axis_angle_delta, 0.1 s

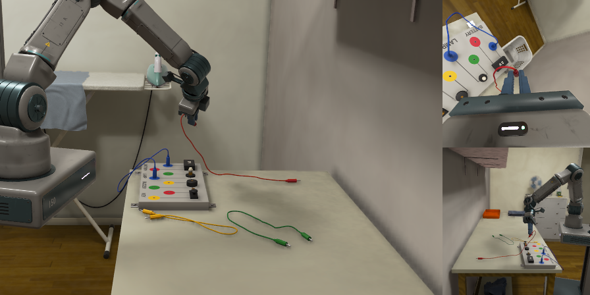R 384 462 196, -14 63 -77, 24 77 59, 10. Camera 747 -1270 605, -15 95 -27, 99 17 4

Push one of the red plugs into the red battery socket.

position: -3.3 -0.4 -1.0; rotation: -0.23 0.82 -0.53 9.4; gripper: 0.0
